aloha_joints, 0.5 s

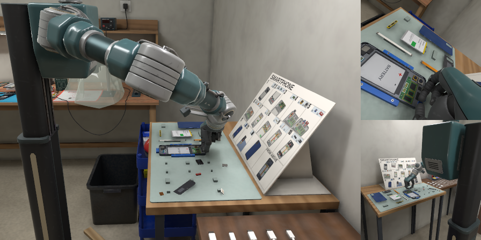R joints 77 45 -106 94 114 -40 -57, 479 -70 868, -5 2 -100, 5 100 1, 0, tips 18 35 106, 19 54 108, 7 44 64, -10 41 58, -22 41 52. Torso joints 765. Base. Camera 308 -979 1306, 9 94 -33, 100 -8 2
[1.336, 0.790, -1.858, 1.636, 1.992, -0.692, -0.986, 0.00, 0.018, 0.035, 0.106, 0.019, 0.054, 0.108, 0.007, 0.044, 0.064, -0.010, 0.041, 0.058, -0.022, 0.041, 0.052, 0.765, 0.000, 0.000, 0.000]

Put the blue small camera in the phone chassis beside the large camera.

[1.336, 0.709, -1.882, 1.631, 1.944, -0.636, -0.898, 0.00, 0.018, 0.039, 0.104, 0.020, 0.050, 0.106, 0.007, 0.045, 0.064, -0.011, 0.042, 0.058, -0.021, 0.041, 0.053, 0.765, 0.000, 0.000, 0.000]
